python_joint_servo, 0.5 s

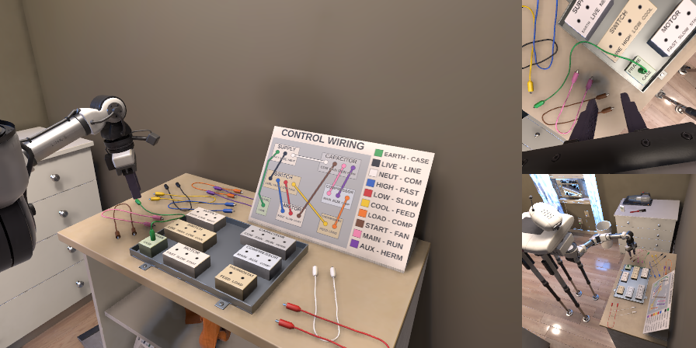R joints -84 73 73 98 -80 -101 29, 685 300 146, 13 -11 -99, -63 -78 0, 36. Torso joints 673. Base. Camera 126 -439 560, 78 49 -39, 53 -85 1
arm.servo_j([-1.459, 1.277, 1.266, 1.702, -1.391, -1.758, 0.508])
arm.gripper.move(0.036)
torso.move(0.673)
base.move(0.000, 0.000, 0.000)

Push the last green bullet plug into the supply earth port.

arm.servo_j([-1.192, 1.556, 1.564, 1.335, -1.209, -1.710, 1.198])
torso.move(0.671)
